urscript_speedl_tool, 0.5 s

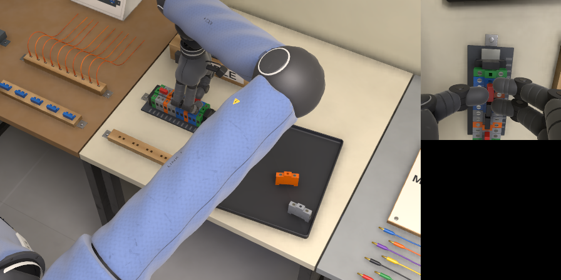R -65 1287 1082, 0 100 -3, -50 -3 -87, 3, tips 0 -14 158, 15 12 160, -15 11 159. Base. Camera 2181, -2 80 60, 100 2 0

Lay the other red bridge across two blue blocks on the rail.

speedl(in_tool([-0.001, 0.000, 0.013, -0.02, 0.02, 0.04]), a=5)
rq_move(255)
set_thumb([0.000, 0.000, 0.000])
set_index([0.000, 0.000, 0.000])
set_middle([0.000, 0.000, 0.000])
set_base([0.000, 0.000, 0.000])
